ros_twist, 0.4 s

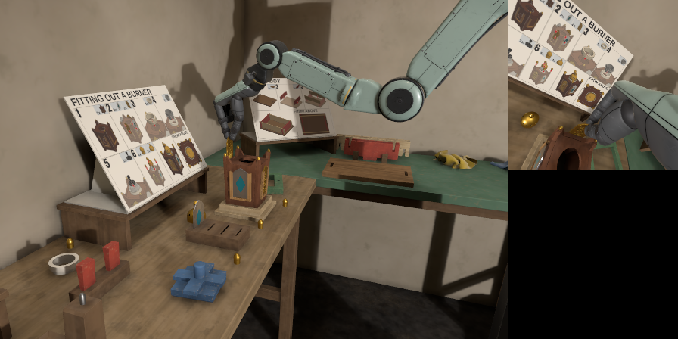R 737 -125 231, 2 -3 -100, 94 -34 3, 0, tips 20 44 148, 23 59 149, 8 54 75, -13 52 68. Base. Camera 442 909 455, 19 -94 -30, -98 -21 2

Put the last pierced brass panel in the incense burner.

twist: {linear: {x: -0.002, y: 0.001, z: -0.022}, angular: {x: 0.00, y: 0.00, z: 0.00}}
gripper: {position: 0.000}
thumb: {thumb_x: 0.004, thumb_y: 0.001, thumb_z: -0.001}
index: {index_x: 0.000, index_y: 0.000, index_z: 0.000}
middle: {middle_x: 0.000, middle_y: 0.000, middle_z: 0.000}
ring: {ring_x: 0.000, ring_y: 0.000, ring_z: 0.000}
cmd_vel: {linear: {x: 0.000, y: 0.000}, angular: {z: 0.000}}
